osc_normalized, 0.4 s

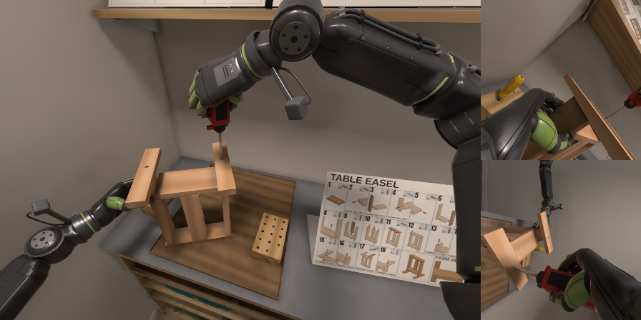R 513 -58 465, 71 0 -71, -7 99 -8, 36, tips 15 18 125, 20 69 124, 4 70 125, -12 70 121, -28 68 109. L 514 138 253, -1 -100 1, -100 1 -2, 53, tips 15 -14 124, 21 -82 125, 4 -82 125, -12 -82 122, -27 -77 109. Base. Head -13 38. Camera 106 -18 640, 77 -17 -61, -22 -98 0

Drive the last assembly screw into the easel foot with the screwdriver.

[-0.004, 0.001, -0.009, 0.000, 0.000, 0.000, 0.57, 0.000, 0.000, 0.000, 0.000, 0.000, 0.000, 0.000, 0.000, 0.000, 0.000, 0.000, 0.000, 0.000, 0.000, 0.000, 0.000, 0.000, 0.000, 0.000, 0.000, 0.000, 0.20, 0.000, 0.000, 0.000, 0.000, 0.000, 0.000, 0.000, 0.000, 0.000, 0.000, 0.000, 0.000, 0.000, 0.000, 0.000, 0.000, 0.000, 0.000, 0.000, 0.000]
